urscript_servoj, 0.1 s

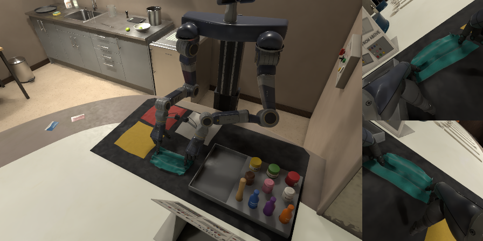R joints 27 0 -17 101 7 -71 0, 441 -228 16, -10 14 -99, 98 -13 -12, 76, tips 15 -13 123, 15 113 121, 7 44 74, -10 41 66, -21 39 59. L joints 14 42 -83 81 19 -67 63, 466 -53 19, -14 -11 -98, -98 16 12, 72, tips 15 13 123, 16 -106 124, 6 -44 74, -10 -41 66, -22 -39 60. Torso joints 790. Base. Camera 1193 233 989, -67 -31 -67, -38 92 -4
servoj([0.4794, -0.0052, -0.3031, 1.7640, 0.1295, -1.2306, -0.0056]) # right
rq_move(54) # right
set_thumb([0.015, -0.013, 0.123]) # right
set_index([0.015, 0.113, 0.121]) # right
set_middle([0.007, 0.044, 0.074]) # right
set_ring([-0.010, 0.041, 0.066]) # right
set_little([-0.021, 0.039, 0.059]) # right
servoj([0.2530, 0.7289, -1.4513, 1.4192, 0.3258, -1.1623, 1.1073]) # left
rq_move(63) # left
set_thumb([0.015, 0.013, 0.123]) # left
set_index([0.016, -0.106, 0.124]) # left
set_middle([0.006, -0.044, 0.074]) # left
set_ring([-0.010, -0.041, 0.066]) # left
set_little([-0.022, -0.039, 0.060]) # left
set_torso([0.790])
set_base([0.000, 0.000, 0.0000])

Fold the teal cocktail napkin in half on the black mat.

servoj([0.4785, -0.0025, -0.3038, 1.7579, 0.1284, -1.2482, -0.0022]) # right
rq_move(96) # right
set_thumb([0.015, -0.012, 0.123]) # right
set_index([0.015, 0.097, 0.126]) # right
set_ring([-0.009, 0.041, 0.065]) # right
servoj([0.2477, 0.7301, -1.4488, 1.4124, 0.3399, -1.1665, 1.1025]) # left
rq_move(72) # left
set_index([0.015, -0.099, 0.126]) # left
set_middle([0.006, -0.044, 0.075]) # left
set_little([-0.021, -0.039, 0.059]) # left
